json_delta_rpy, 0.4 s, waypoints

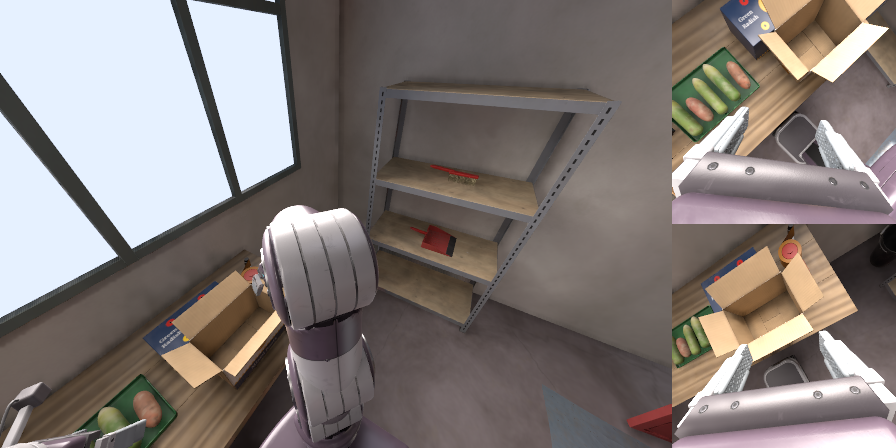R 331 -354 421, 45 -8 -89, -34 -94 -9, 94. L 388 38 382, 22 -38 -90, -81 -58 5, 94. Base. Head -61 37. Camera -17 -78 928, 38 -70 -60, -88 -48 0

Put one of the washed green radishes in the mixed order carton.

{"right": {"position": {"x": 0.6, "y": -0.7, "z": -0.4}, "rotation": {"roll": -0.1, "pitch": 0.0, "yaw": 0.0}}, "left": {"position": {"x": 0.6, "y": -0.6, "z": -0.1}, "rotation": {"roll": -0.1, "pitch": 0.0, "yaw": 0.0}}, "base": {"forward": 41.3, "left": -103.8, "turn_left": -0.7}}
